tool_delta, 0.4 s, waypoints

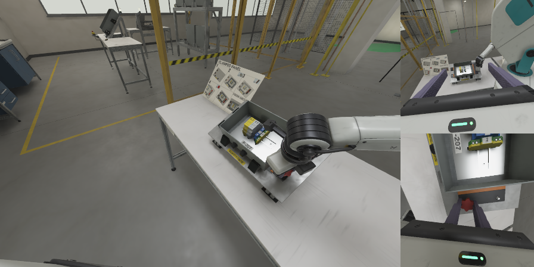R 293 405 249, 36 90 25, 87 -42 27, 34. L -200 -37 84, 84 29 47, 50 -3 -87, 128. Base. Camera 546, 0 68 73, 100 0 0

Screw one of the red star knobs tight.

R500500500500500602490 L500500500 B500500500
